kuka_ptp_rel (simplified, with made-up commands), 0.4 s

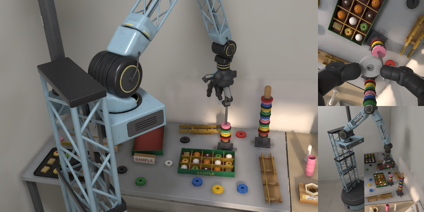R joints -18 48 -6 110 11 22 -69, 655 138 1072, 0 0 -100, 30 95 0, 28, tips 0 -27 158, 30 95 176, 0 24 160, -30 95 176. Torso joints 819. Base. Camera -409 -1048 2009, 44 74 -51, 84 -54 -6

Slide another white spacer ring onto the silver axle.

PTP_REL {A1 0.96, A2 1.56, A3 -0.48, A4 -6.79, A5 -0.53, A6 5.21, A7 1.29}
GRIP(13.5)
